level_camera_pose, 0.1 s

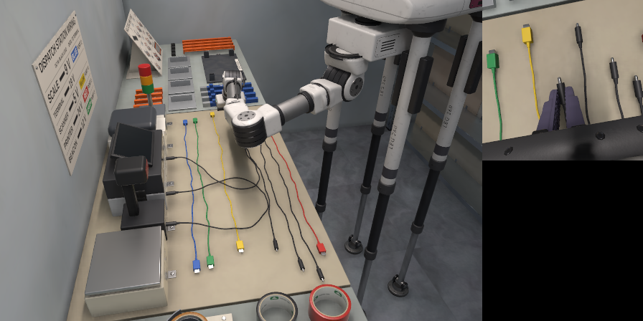R -68 768 1421, -10 90 42, 97 0 23, 10. Base. Camera 1649, -1 57 82, 100 2 0
R483692605490590542597500523010 B500500500

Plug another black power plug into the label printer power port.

R478687603483590540592500540000
